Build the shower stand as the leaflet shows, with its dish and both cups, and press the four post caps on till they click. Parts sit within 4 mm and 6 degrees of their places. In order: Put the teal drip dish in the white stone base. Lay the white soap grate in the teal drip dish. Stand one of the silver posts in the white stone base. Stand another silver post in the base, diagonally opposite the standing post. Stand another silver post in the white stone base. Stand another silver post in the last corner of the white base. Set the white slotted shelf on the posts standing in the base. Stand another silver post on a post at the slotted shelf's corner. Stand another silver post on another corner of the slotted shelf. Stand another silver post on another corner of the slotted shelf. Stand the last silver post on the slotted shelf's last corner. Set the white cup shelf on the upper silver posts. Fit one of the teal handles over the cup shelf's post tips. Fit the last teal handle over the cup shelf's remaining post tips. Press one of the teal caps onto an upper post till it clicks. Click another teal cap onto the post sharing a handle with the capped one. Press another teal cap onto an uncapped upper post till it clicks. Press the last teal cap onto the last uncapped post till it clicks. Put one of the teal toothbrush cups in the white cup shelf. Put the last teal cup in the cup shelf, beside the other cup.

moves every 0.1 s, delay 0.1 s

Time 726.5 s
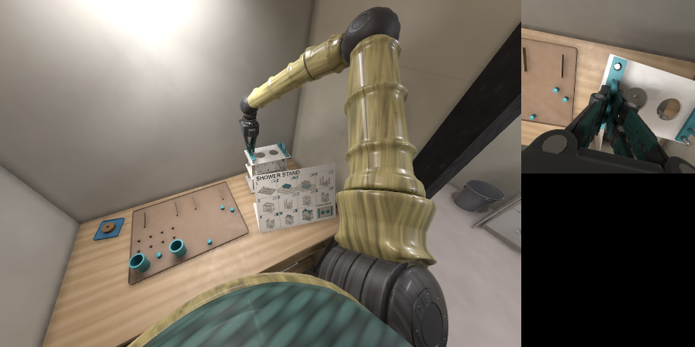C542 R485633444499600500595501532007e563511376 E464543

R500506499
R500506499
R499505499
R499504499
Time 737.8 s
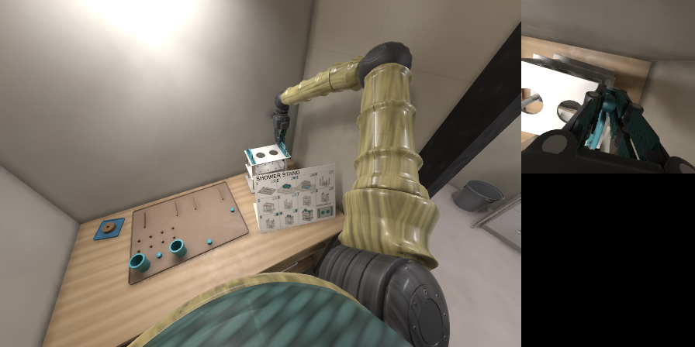C542 R528638473501600500595499533018e580526378 E464543

R499505499
R499505499
R500505499
R500507499
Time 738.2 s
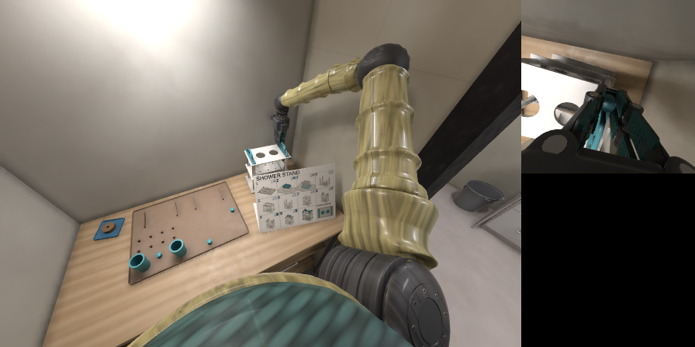C542 R528640473501600500595499533018e579527379 E464543

R500509499
R500511500
R501513500
R500501501500500500500
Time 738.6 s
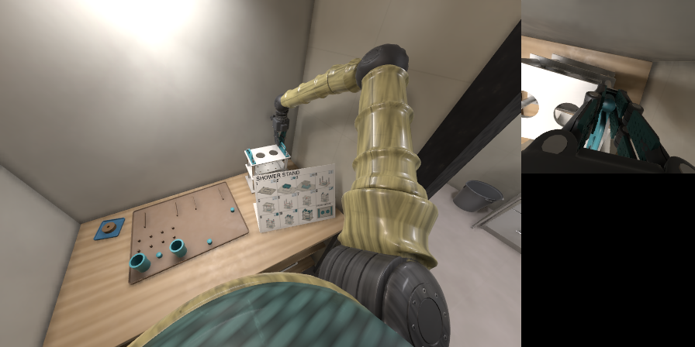C542 R527640473501600501595499533018e579527380 E464543

R500501500
hold
hold
R500501499500500500500
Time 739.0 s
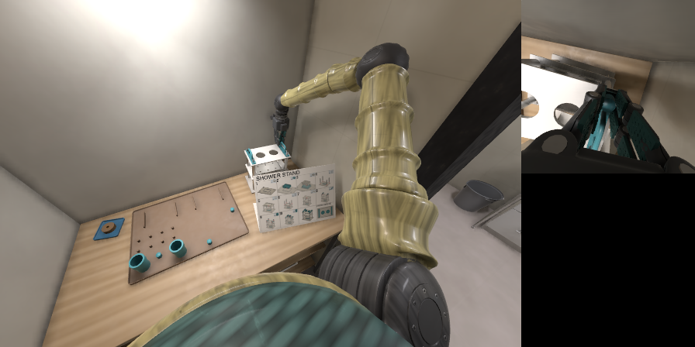C542 R527640473501600501595499533018e579527379 E464543

hold
R500501500499500500514
R500501499
hold
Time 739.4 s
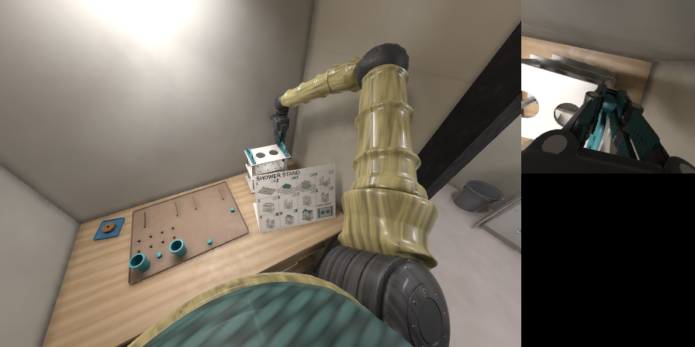C542 R528641473501600500595499533029e578527379 E464543

hold
R500498499
R500493499
R500485499
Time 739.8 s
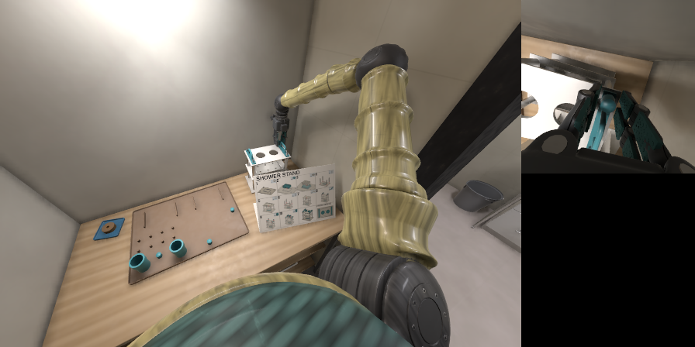C542 R528640473501600500595499533032e579527379 E464543

R496473493
R490462483e509478487
R482467467
R474485451500499500500
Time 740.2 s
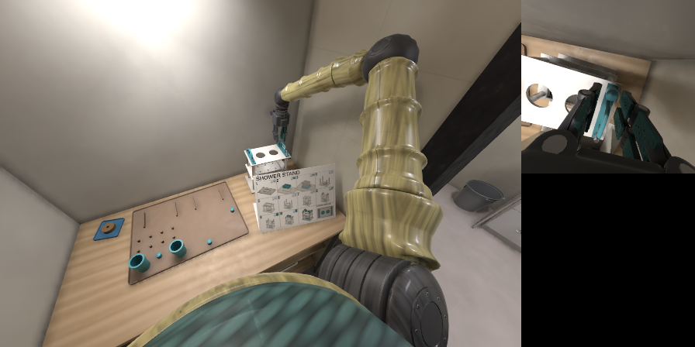C542 R525628468501600500595499532032e582518373 E464543

R467497443500498500500e504475485
R465502442499497500500e499478487
R463503442499497500500e493479490
R462502443499498500500e488480492
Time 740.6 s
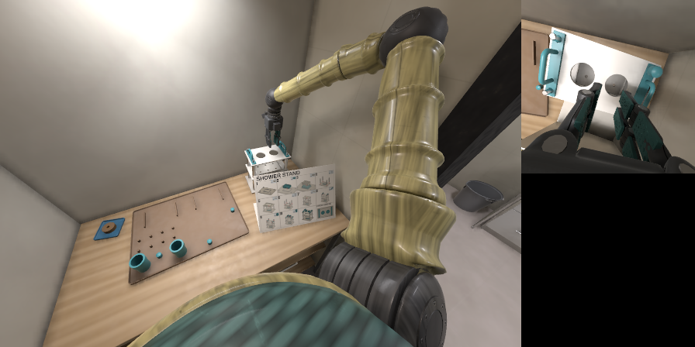C542 R512627445501600501594499535032e582507367 E464543

R459501445499497500500e482480493
R458502447499497500500e477482495
R456503449499497500500e472483497
R453503450499497501500e467484498
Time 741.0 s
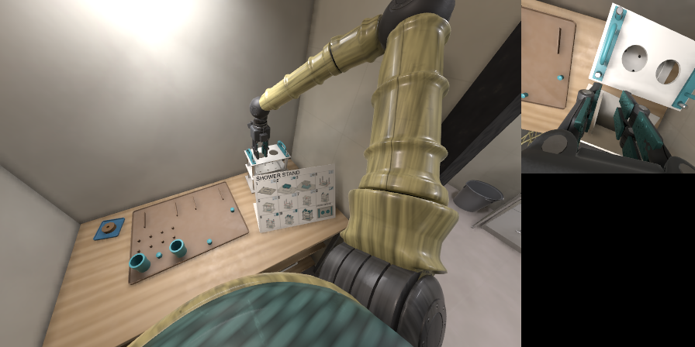C542 R495628422502600501592498539032e571498365 E464543

R451503453499497501500e462486498
R450503455499497500500e458488499
R452506460e457492501
R457512467500499501500e458496502
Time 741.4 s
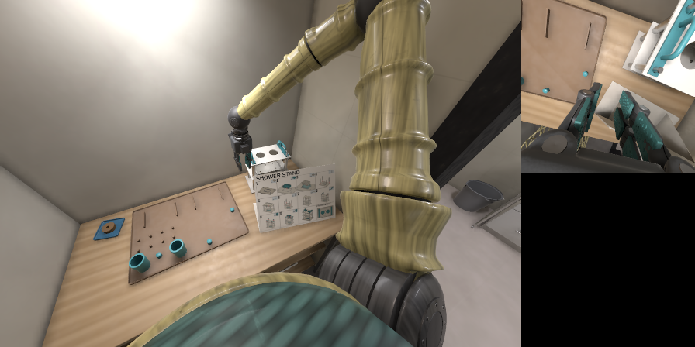C542 R474630402502600501590498543032e553492364 E464543

R468519475e464502504
R479524483e470507507
R487527490e476511509
R492529494e478513509
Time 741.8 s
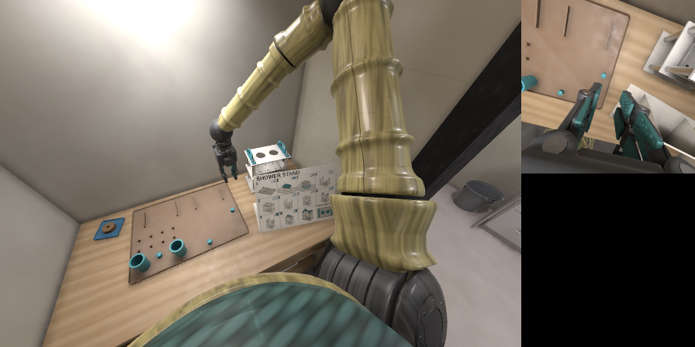C542 R462639393501600501590498543032e539495367 E464543

R495530496e481514509
R497530497e482516510
R498530499
R499530500500500500500
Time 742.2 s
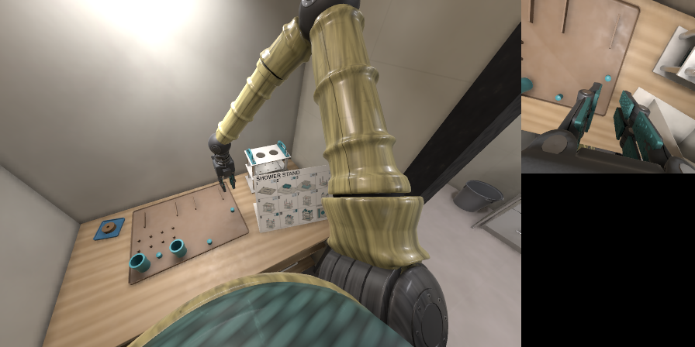C542 R460652391501600501590499543032e531501371 E464543

R500531499
R501531499
R501530499e485518509
R500530499
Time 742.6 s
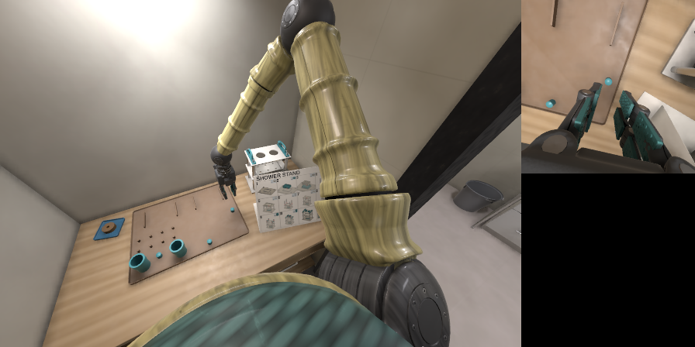C542 R460666391502600501590498543032e523508375 E464543

R500530500
R500530500
R500530499
R500530499e483521506
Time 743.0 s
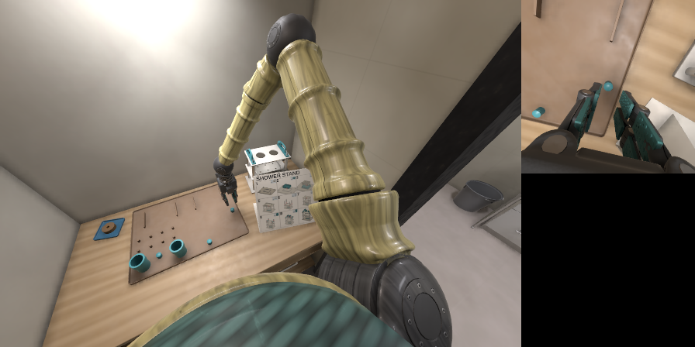C542 R460679391501600501590499544032e514517377 E464543

R501527500
R501523500
R500514500
R499505499
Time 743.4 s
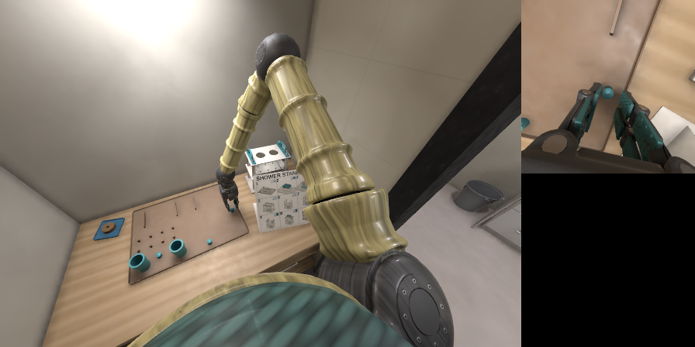C542 R460690391501600501590499544032e509523379 E464543

R500500499
hold
hold
hold
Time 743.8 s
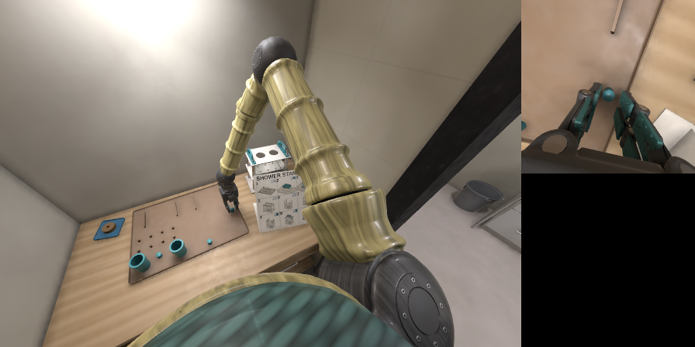C542 R460691391501600501590499544032e508523379 E464543

R499507501
R498514502
R499518502
R500516501
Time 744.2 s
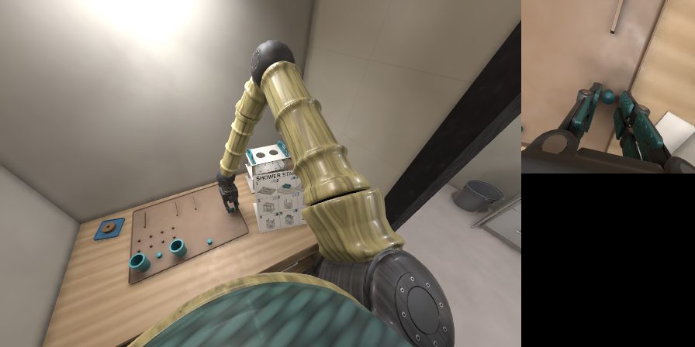C542 R459695392501600501590499544032e506528380 E464543

R500510500
hold
hold
R500499499500500501468
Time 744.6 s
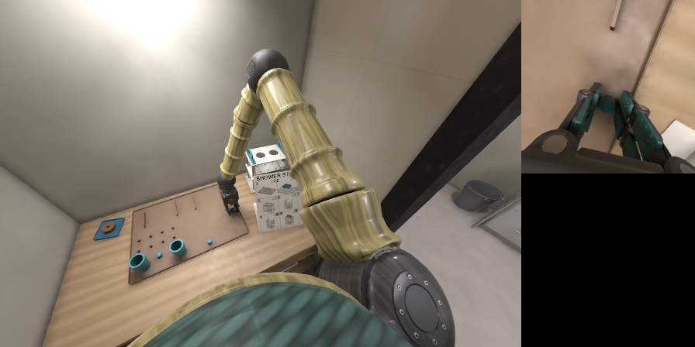C542 R459698392501600501590499544032e504529381 E464543

hold
hold
hold
hold
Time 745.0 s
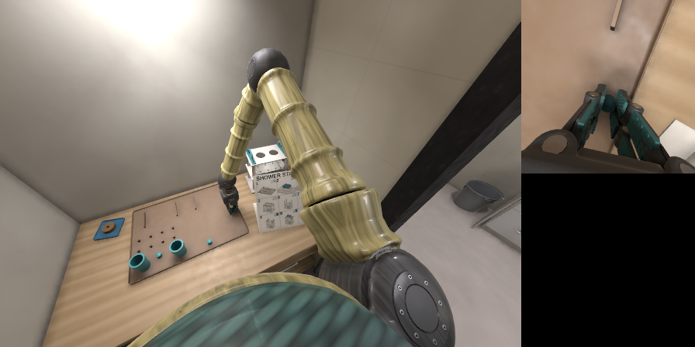C542 R459698392500600501590499544018e505529381 E464543

hold
R500490500e507494500
R500478500e514484498
R499460500e523472495
R499445499e532463491
